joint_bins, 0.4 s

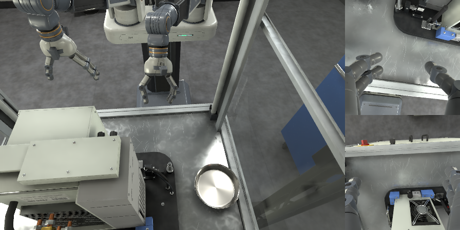R joints 15 113 180 0 -113 -105, 587 -312 255, 0 0 -100, 0 100 0, 126, tips 0 -75 146, 12 74 147, -12 74 147. L joints -22 103 99 -8 -74 121, 643 -35 175, 50 -6 -86, 12 -98 13, 66, tips 0 44 146, 12 -39 147, -12 -39 147. Torso joints 641. Camera 1120 -29 746, -58 5 -82, 8 100 1

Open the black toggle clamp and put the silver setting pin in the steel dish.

128 128 128 128 128 128 255 128 128 128 128 128 128 128 128 128 118 106 167 103 179 162 134 128 133 129 128 119 129 128 119 129 128
